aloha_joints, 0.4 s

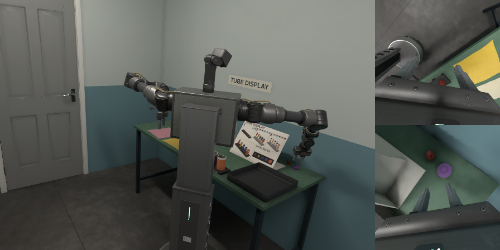R joints 85 73 -120 77 -28 7 -91, 530 -621 901, 44 9 -89, 18 -98 0, 40. L joints 110 59 -119 120 -75 4 59, 431 400 1032, 0 0 -100, 100 1 0, 88. Torso joints 827. Base. Camera -1347 -240 1636, 93 23 -30, 26 -96 7
[1.928, 1.032, -2.074, 2.088, -1.313, 0.064, 1.023, 0.80, 1.482, 1.268, -2.100, 1.344, -0.491, 0.125, -1.583, 0.37, 0.827, 0.000, 0.000, 0.000]

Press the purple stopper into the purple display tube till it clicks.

[1.928, 1.032, -2.074, 2.087, -1.313, 0.064, 1.023, 0.80, 1.386, 1.100, -2.085, 1.055, -0.438, 0.267, -1.569, 0.37, 0.827, 0.000, 0.000, 0.000]
